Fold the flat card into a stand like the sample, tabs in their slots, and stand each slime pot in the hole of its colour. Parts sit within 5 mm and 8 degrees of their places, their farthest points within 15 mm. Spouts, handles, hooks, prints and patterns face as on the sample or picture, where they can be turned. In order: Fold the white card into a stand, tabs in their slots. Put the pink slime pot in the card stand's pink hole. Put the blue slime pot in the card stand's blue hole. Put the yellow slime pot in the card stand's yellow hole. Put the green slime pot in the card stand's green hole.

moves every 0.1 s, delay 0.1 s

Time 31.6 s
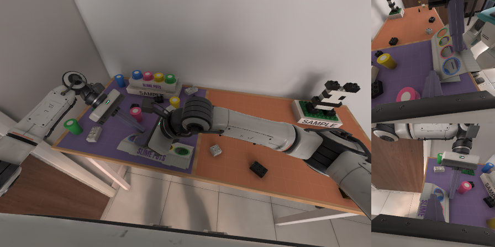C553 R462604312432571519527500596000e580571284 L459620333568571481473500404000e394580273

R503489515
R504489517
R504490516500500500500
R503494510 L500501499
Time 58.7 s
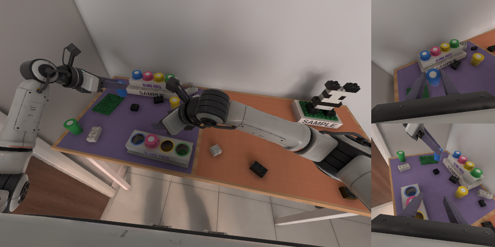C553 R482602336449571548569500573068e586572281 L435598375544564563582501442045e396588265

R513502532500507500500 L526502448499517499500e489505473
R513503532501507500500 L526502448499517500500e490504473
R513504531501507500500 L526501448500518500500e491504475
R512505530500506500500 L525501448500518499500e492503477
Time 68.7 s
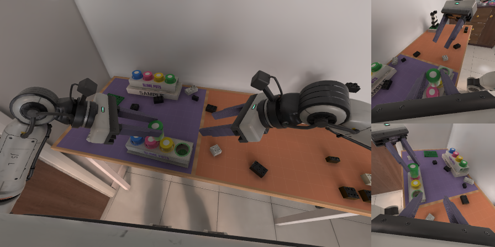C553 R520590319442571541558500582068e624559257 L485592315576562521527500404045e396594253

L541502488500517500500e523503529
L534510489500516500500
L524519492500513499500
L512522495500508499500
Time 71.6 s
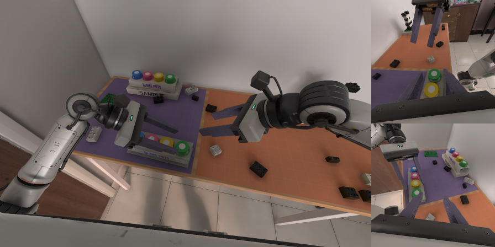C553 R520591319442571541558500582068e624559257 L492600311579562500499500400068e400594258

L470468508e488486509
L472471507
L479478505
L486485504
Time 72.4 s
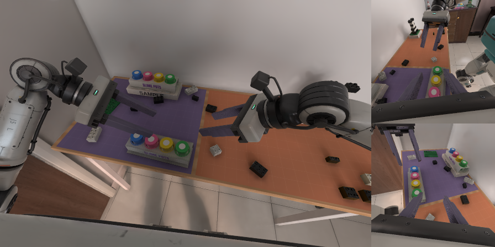C553 R520591319442571541558500582068e624559257 L478585315579561499499500400068e394587263

hold
hold
hold
hold
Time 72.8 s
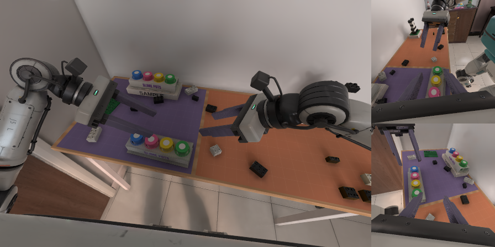C553 R520591319442571541558500582068e624559257 L478585315579561499499500400068e394587263

hold
hold
hold
hold
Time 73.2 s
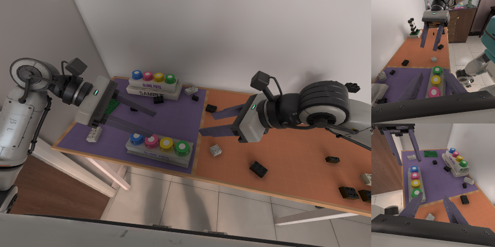C553 R520591319442571541558500582068e624559257 L478585315579561499499500400068e394587263

done
